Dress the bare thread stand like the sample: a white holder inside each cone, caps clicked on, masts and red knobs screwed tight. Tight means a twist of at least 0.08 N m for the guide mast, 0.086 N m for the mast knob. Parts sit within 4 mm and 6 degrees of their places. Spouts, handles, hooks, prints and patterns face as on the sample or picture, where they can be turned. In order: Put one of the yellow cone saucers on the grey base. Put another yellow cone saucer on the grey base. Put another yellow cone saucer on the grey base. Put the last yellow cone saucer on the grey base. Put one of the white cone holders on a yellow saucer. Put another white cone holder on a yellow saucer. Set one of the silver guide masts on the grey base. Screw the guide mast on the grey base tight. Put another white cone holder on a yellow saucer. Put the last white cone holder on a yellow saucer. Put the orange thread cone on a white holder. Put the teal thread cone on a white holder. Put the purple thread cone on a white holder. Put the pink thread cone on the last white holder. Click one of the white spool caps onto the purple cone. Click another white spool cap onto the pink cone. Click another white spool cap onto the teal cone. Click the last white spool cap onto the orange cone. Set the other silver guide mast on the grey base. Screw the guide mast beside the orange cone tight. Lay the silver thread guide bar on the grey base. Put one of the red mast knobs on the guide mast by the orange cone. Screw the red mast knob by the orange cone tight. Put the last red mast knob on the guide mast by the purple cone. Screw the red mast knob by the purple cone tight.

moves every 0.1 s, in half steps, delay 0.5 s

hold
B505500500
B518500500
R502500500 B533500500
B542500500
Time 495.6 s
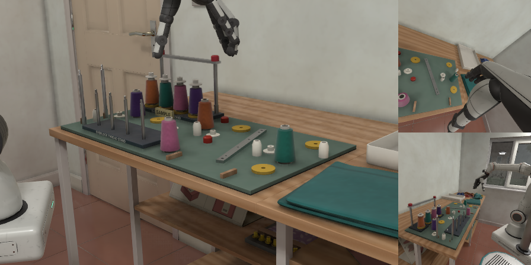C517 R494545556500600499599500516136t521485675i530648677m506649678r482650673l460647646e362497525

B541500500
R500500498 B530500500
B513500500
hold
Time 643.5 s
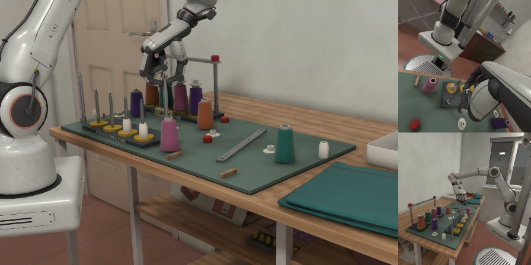C517 R471581626500600499404500473000t524551654i526580656m509564589r485560580l469559573e431497568

R496498496502424500500i500502500
R494498495500404498500t501498500
R494498495498396498500i500502500m500500501r500500501l500500501
R496498496496392498500t500499500i499502500m500498507r501497504l501498505
R499496494496392498500m500498509r501496505l501498505
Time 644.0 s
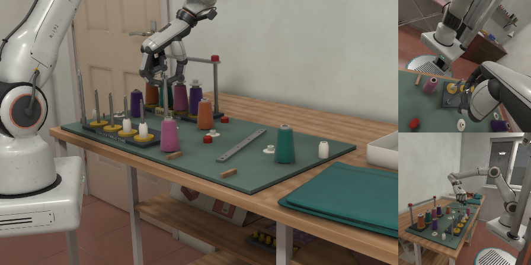C517 R471581626500600499405500468002t524550655i526581656m509564589r485560580l469559573e431497569

R499498494498392498500m500498510r500498508l500500505
R499496494498392498500t500501500m500500503l500500504
R501496494498392498500m500500503r500499504l500500504
R502496496500394498500m500500503r500500503
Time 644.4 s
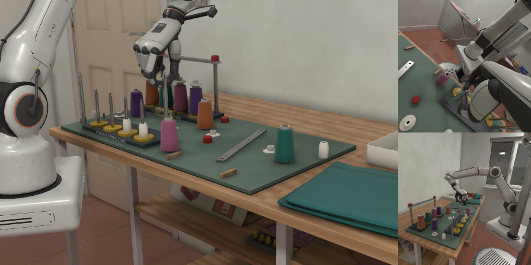C517 R471581625500600501445501416005t524548655i526584656m509564589r485560580l469559573e425497573

R502498496500392498500m500500503r500500503l500500502
R502498496500392498500m500500503l501499501
R502496496502394498500m500500503r500500502l501499501
R502496498502398498500l501499501
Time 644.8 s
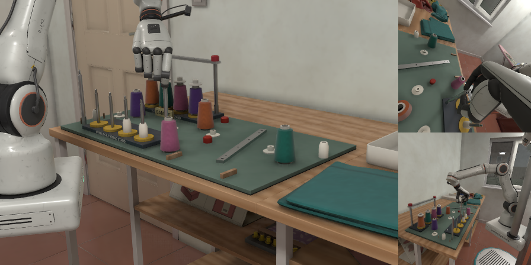C517 R471581624499600500523500403005t524547655i525586656m509562599r486557588l469558579e413490566

R500496498502406498500
R500496500504420498500l500499501
R502498500504428500500m500501501
R502498498504440500500
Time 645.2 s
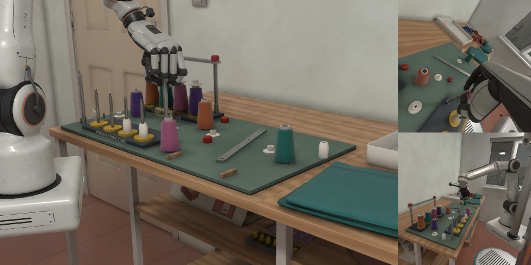C517 R472581623499600498591500458004t524548655i525586656m509561603r486557592l469557583e400482541

R502496498504452498500
R502496498504458498500r500501501
R500498498502460500500
R502498500502462500500
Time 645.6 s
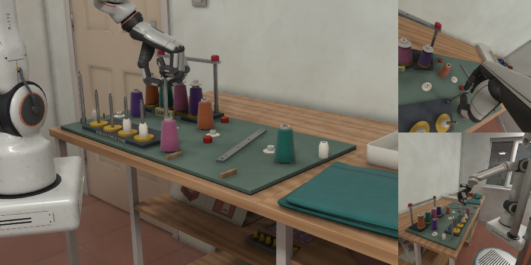C517 R472581624500600498599501517004t524548655i525586656m509561604r486557593l470556584e394481529

R502496500502462500500
R502498500502462500500
R502498500502462500500
R502498500502462500500
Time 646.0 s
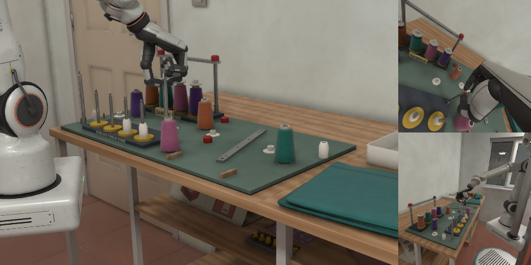C517 R472581624500600498584501554004t524548655i525586656m509562605r486557593l469555584e390481524

R502498500502464502500
R500498500502464502500
R500498500502458502500
R500498500502452502500
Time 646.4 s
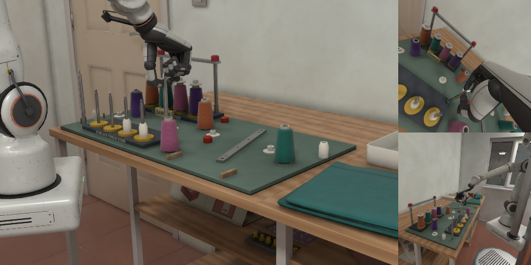C517 R473581624501600498565501576004t524548655i525586656m509562605r486557594l469555584e389481525

R502498500502448502500
R500498500502448502500
R500500500502440502500
R500500502500428502500
